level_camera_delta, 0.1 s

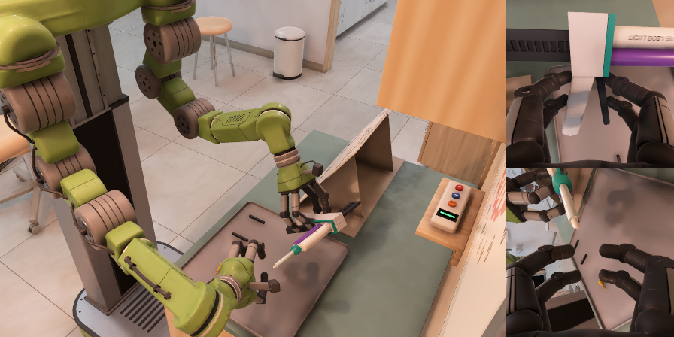R 12 720 584, 35 51 78, 12 81 -58, 27, tips 19 -24 131, 18 19 131, -18 19 131, -18 -19 131. L 144 715 711, 37 80 -48, -72 -8 -69, 34, tips 18 22 144, 18 -27 147, -18 -36 147, -18 30 145. Base. Camera 1597, 0 61 79, 100 0 0

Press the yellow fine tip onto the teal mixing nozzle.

R490507508483492496494t500505500i500499500m500499500r500501500 L500499500500500500485t500474487i499542481m499545482r499462484 B500500500
